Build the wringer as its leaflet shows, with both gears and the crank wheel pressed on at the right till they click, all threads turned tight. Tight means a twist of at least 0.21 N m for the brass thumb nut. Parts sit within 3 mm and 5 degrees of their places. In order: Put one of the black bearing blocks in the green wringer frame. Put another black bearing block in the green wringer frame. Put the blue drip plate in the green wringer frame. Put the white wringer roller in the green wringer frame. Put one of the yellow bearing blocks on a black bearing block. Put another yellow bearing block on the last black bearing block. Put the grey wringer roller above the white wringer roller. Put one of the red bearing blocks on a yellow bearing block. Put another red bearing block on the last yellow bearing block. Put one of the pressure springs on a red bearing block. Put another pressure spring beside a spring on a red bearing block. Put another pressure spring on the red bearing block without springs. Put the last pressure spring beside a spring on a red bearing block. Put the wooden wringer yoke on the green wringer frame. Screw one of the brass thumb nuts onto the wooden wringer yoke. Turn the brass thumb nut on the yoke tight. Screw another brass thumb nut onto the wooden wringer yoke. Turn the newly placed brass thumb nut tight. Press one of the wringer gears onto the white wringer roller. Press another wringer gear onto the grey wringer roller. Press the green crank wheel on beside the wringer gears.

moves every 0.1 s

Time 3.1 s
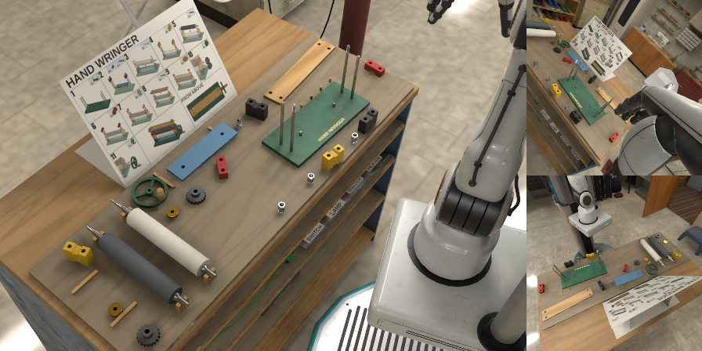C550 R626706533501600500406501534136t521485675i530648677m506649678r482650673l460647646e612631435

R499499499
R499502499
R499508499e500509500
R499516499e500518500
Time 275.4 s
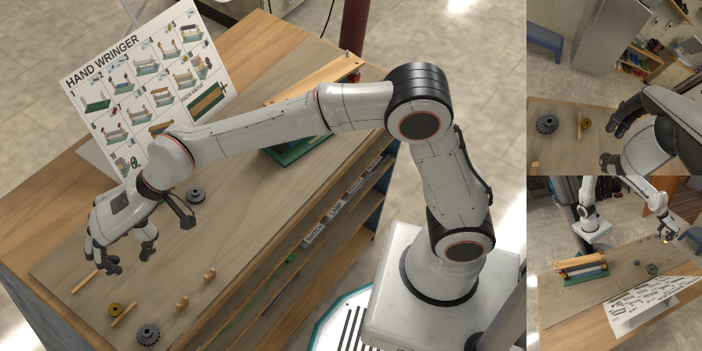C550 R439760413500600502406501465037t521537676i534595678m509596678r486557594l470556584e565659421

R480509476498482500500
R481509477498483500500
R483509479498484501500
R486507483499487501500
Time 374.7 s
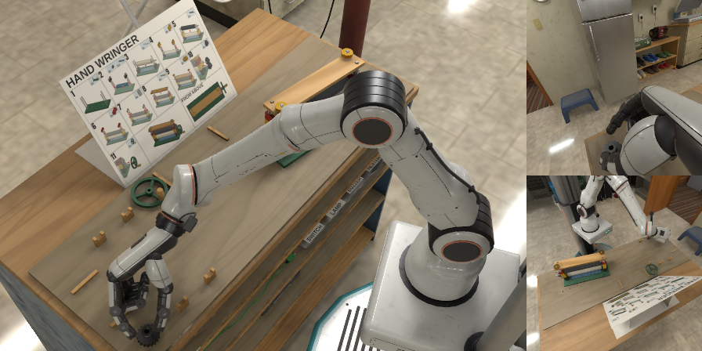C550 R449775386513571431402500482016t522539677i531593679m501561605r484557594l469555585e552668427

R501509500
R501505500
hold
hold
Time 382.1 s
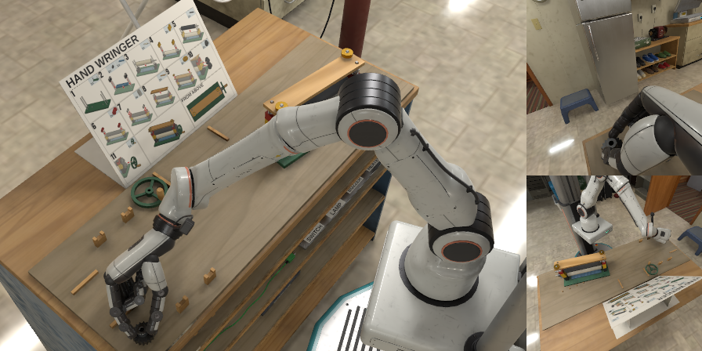C550 R447777385513571431402500482005t522548676i522586678m509562591r486559581l469558573e550669427

R520479507498502496500
R533479512496504494500
R544482515495505492500
R550485517495505490500
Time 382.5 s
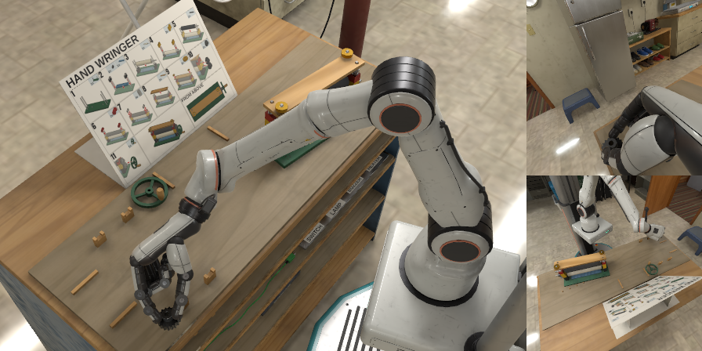C550 R463767390514566426401509489006t522548676i522587678m509563589r486560579l469559572e563661427

R551486517495504489500
R550487517495504489500
R550488519495504489500
R549488521494505488500
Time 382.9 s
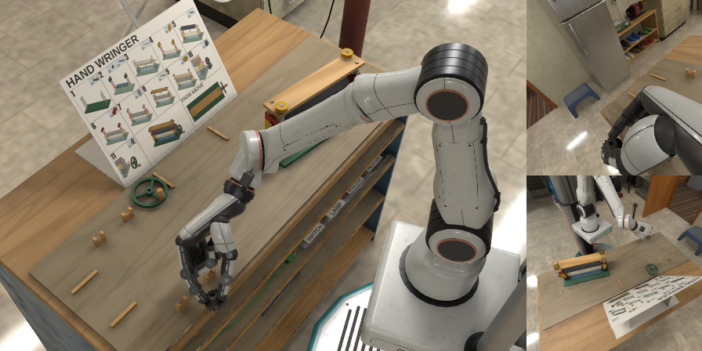C550 R486762397516557419403523497006t522548676i522587678m509563589r486561579l469559572e580654427

R547490525494506487500
R545492528494506486500
R543494532494507485500
R540496534495507485500
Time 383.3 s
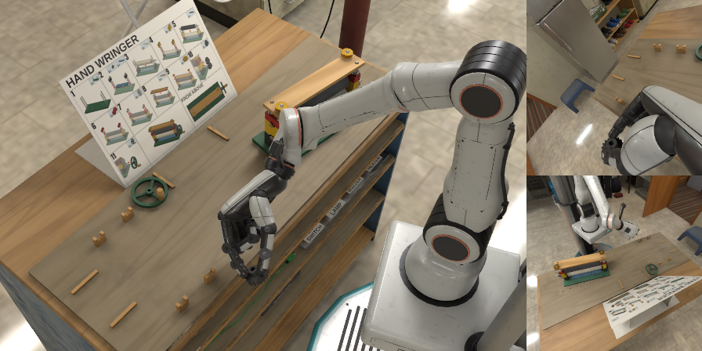C550 R505758410514546412410542508006t522548676i522587678m509563589r486560579l469559572e594651425

R536497536495507485500
R534499538495508484500
R531500538495508484500
R530501539495508484500
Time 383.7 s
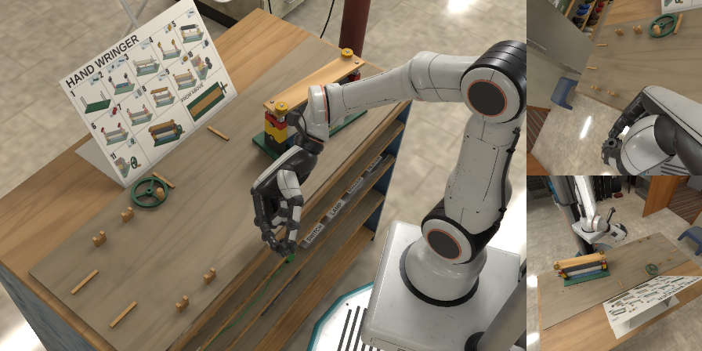C550 R519757426509536407423562517006t522548676i522587678m509563589r486561579l469559572e598651424

R529501539495508485500
R529501538496509485500
R529501537496509485500
R528501536495508485500
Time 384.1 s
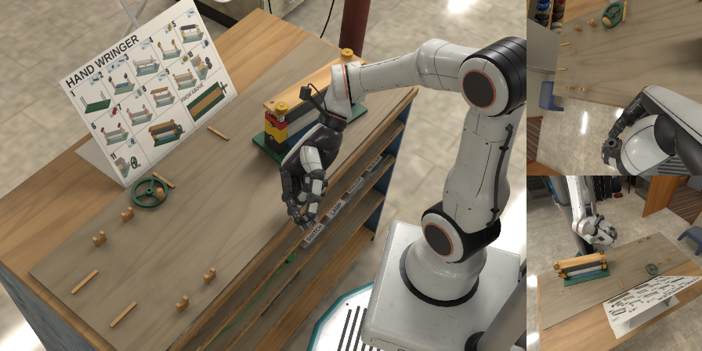C550 R532757442500528404442578523006t522548676i522587678m509563589r486560579l469559572e598651427

R528501536495509486500
R527501534495510486500
R527501534495510486500
R526501533496510486500
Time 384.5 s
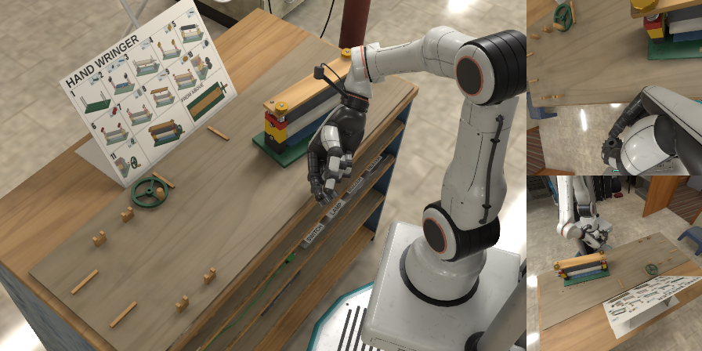C550 R542757455490523403460588525006t522548676i522587678m509563589r486561579l469559572e598652433

R525500531496510487500
R525500530496511487500
R524500530496511487500
R524500530495511487500
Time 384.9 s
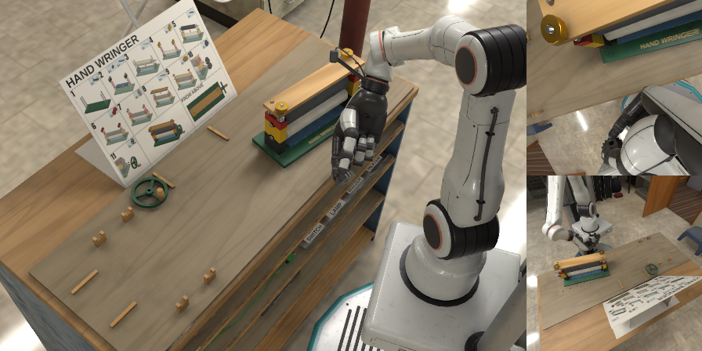C550 R554757470474520405486596524006t522548676i522587678m509563589r486561579l469559572e599653439

R523500529495511487500
R523500528496512488500
R523500527496512488500
R523500527496512487500
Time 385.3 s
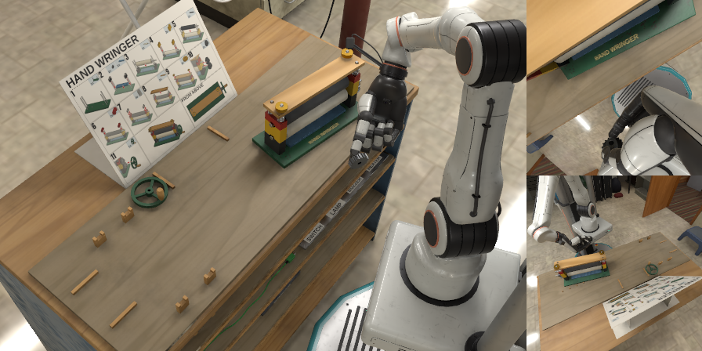C550 R564757483460520411509598518006t522548676i522587678m509563589r486561579l469559572e601655445

R523500528496512487500
R523499528496513488500
R522499528496513488500
R521499528496513488500
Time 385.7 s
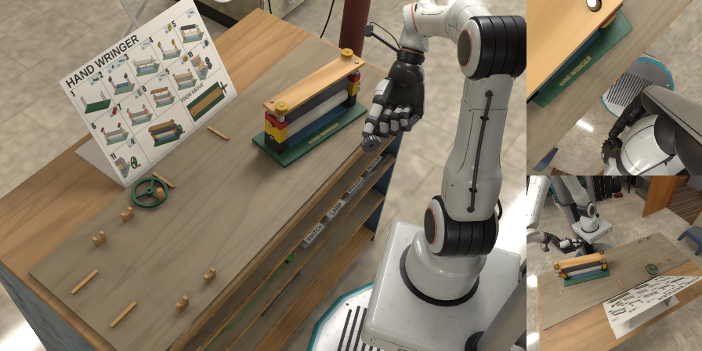C550 R573757495446524419529595508006t522548676i522587678m509563589r486561579l469559572e603657451

R518499529496512488500
R517499530496513488500
R516500530496513488500
R514499530496513489500
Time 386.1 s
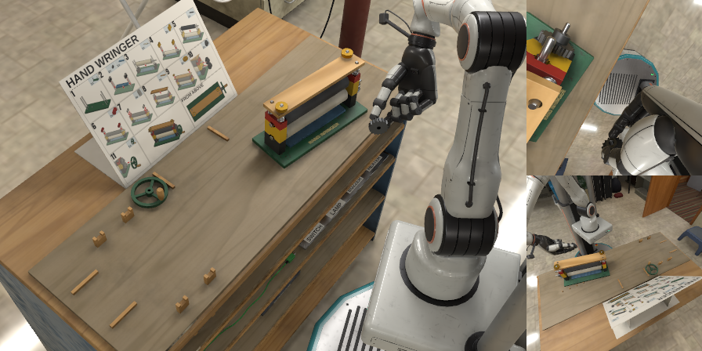C550 R580757509435530430547588495006t522548676i522587678m509563589r486561579l469559572e605660459

R512499531496514489500
R510499532496514489500
R507499532496514490500
R506499533496514490500
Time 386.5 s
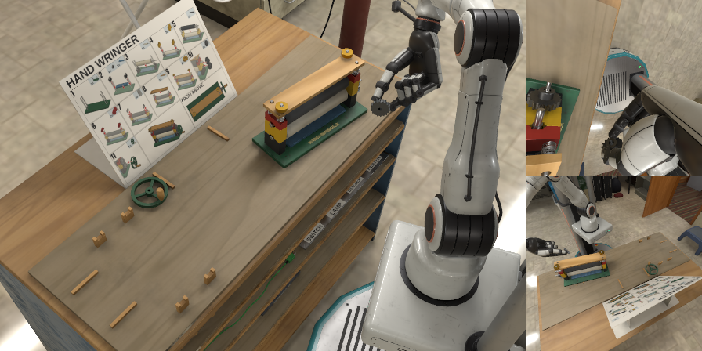C550 R584757523428537441557580480006t522548676i522587678m509563589r486561579l469559572e607665467

R505499534496515490500
R503499534496515491500
R501499534497515491500
R500498535497515491500
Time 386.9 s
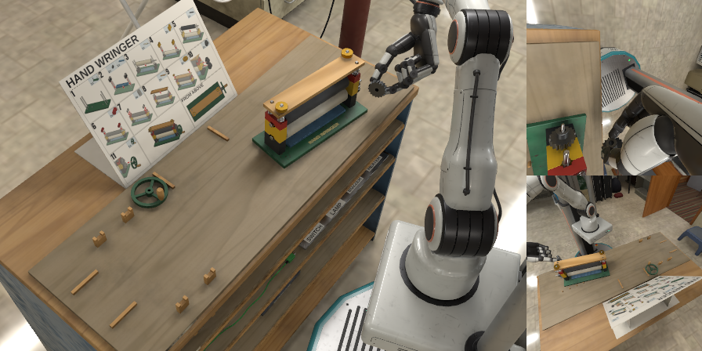C550 R586757541422547458562567459006t522548676i522587678m509563589r486561579l469559572e608672477

R500498534497515491500
R500499534497515491500
R500498535497515491500
R498499531497514491500
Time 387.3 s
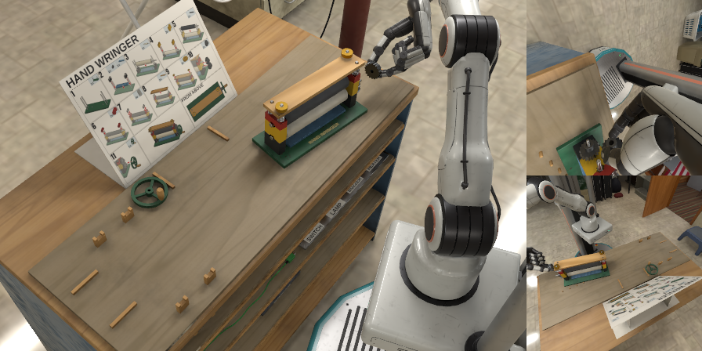C550 R586757558423557473561555442006t522548676i522587678m509563589r486560579l469559572e608683487

R493500523497513493500
R488501511499510495500
R487502497
R489500492
